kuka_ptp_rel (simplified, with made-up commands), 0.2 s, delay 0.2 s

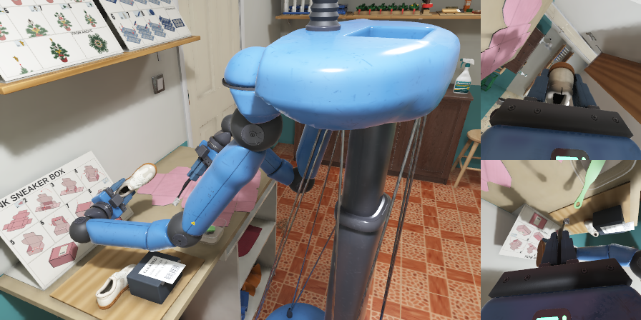R joints -30 5 132 15 -97 -38, 442 59 229, 41 53 -74, -91 34 -26, 9. L joints 24 27 63 92 -95 -148, 621 212 202, 32 -95 3, 49 20 85, 45. Torso joints 677. Base. Camera -282 793 807, 51 -73 -46, -83 -56 -3

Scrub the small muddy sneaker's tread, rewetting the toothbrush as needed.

R: PTP_REL {A1 1.74, A2 4.06, A3 -6.22, A4 0.84, A5 7.05, A6 11.88}
R: GRIP(0.0)
L: PTP_REL {A1 0.00, A2 -0.09, A3 0.19, A4 0.01, A5 0.01, A6 0.08}
L: GRIP(35.3)
